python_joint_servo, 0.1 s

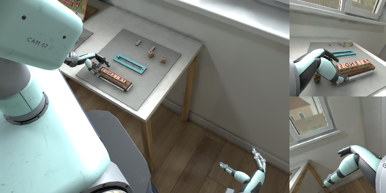R joints -10 55 -16 124 60 -16 63, 388 -209 164, 24 87 -43, 97 -23 6, 81, tips 13 -10 103, 18 89 104, 3 90 105. L joints -37 62 -9 101 -6 22 103, 257 405 34, 32 -72 -61, -92 -40 -1, 33, tips 13 -8 105, 13 -71 105, 5 -36 61. Torso joints 289. Base. Camera 85 -278 832, 26 49 -84, 84 -55 -6
right.servo_j([-0.173, 0.955, -0.274, 2.156, 1.055, -0.286, 1.104])
right.gripper.move(0.081)
right.move_thumb(0.013, -0.010, 0.103)
right.move_index(0.018, 0.089, 0.104)
right.move_middle(0.003, 0.090, 0.105)
left.servo_j([-0.644, 1.081, -0.152, 1.765, -0.099, 0.383, 1.800])
left.gripper.move(0.033)
left.move_thumb(0.013, -0.008, 0.105)
left.move_index(0.013, -0.071, 0.105)
left.move_middle(0.005, -0.036, 0.061)
torso.move(0.289)
base.move(0.000, 0.000, 0.000)

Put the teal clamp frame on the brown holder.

left.servo_j([-0.650, 1.095, -0.142, 1.784, -0.089, 0.365, 1.810])
left.move_index(0.013, -0.070, 0.105)
left.move_middle(0.005, -0.036, 0.063)
